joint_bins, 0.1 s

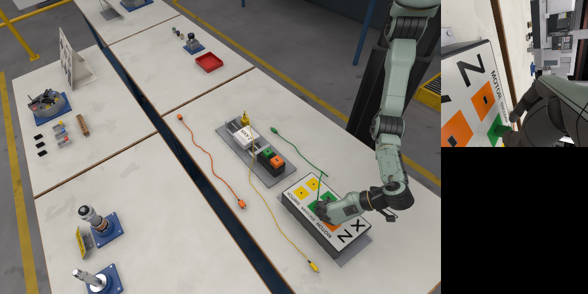R joints -21 49 59 -55 -93 9, 779 56 986, -21 -69 -69, 96 -28 -2, 8, tips 20 36 148, 22 74 151, 8 54 76, -13 51 67. Torso joints 614. Base. Camera 1284 156 1955, -41 -48 -77, -63 76 -14

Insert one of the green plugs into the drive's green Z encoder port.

129 132 131 136 126 129 46 128 127 128 128 129 128 128 127 130 128 127 130 128 128 128 128
